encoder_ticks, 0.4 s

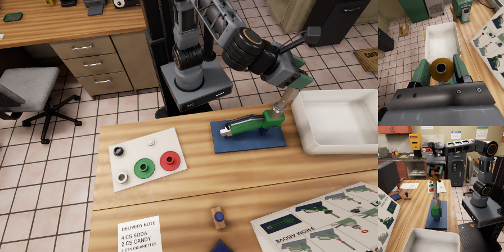R joints 1 0 96 62 69 94, 495 149 339, 33 82 -47, 93 -36 1, 50. Torso joints 428. Base. Camera 730 -246 741, -46 15 -87, 39 92 -5
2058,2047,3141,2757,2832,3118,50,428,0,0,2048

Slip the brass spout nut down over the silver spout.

2074,2147,3083,2761,2990,2984,41,428,0,0,2048
